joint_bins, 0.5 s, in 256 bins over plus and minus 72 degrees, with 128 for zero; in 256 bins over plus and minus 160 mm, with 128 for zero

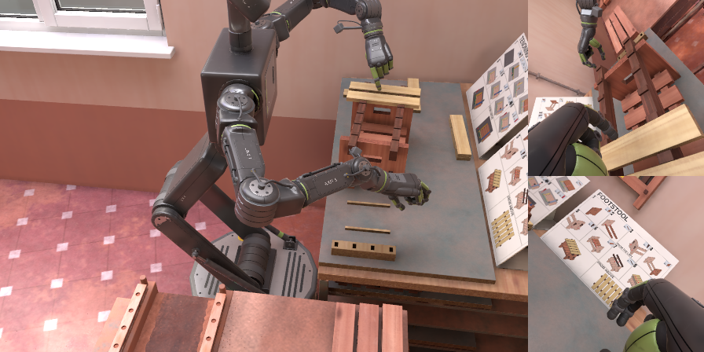R joints 80 73 -94 118 35 -35 57, 518 -261 940, 33 10 -94, 90 27 34, 35, tips 15 22 124, 24 72 125, 7 72 125, -10 40 66, -22 39 59. L joints 105 66 -91 119 108 -60 -34, 418 183 1050, 23 5 -97, -15 99 1, 31, tips 14 -18 124, 16 -83 125, 6 -45 63, -10 -43 56, -21 -41 51. Torso joints 406. Base. Camera 344 -1376 1972, -15 74 -65, 99 16 -4

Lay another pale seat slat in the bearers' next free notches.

127 128 128 128 126 129 129 93 128 128 128 128 128 128 128 128 128 128 128 128 128 128 128 135 138 122 139 103 128 171 81 128 128 128 131 128 128 128 128 128 128 128 128 128 128 128 131 128 128 128
